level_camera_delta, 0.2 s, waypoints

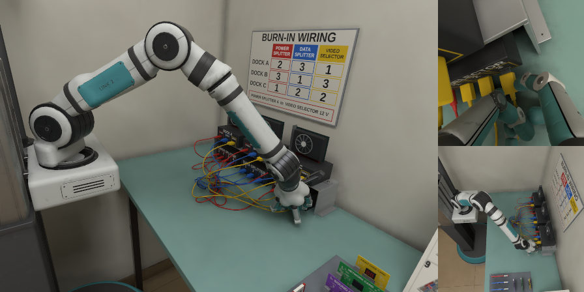R 288 479 719, 41 79 45, -54 61 -58, 39, tips 0 28 99, 14 1 144, 16 22 108, -16 22 108, -18 -1 146. Base. Camera 1305, 2 36 93, 100 -6 0

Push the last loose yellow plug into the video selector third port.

R502500501500500500499t500499500i482499490m500500500r500500500l519501490 B500500500
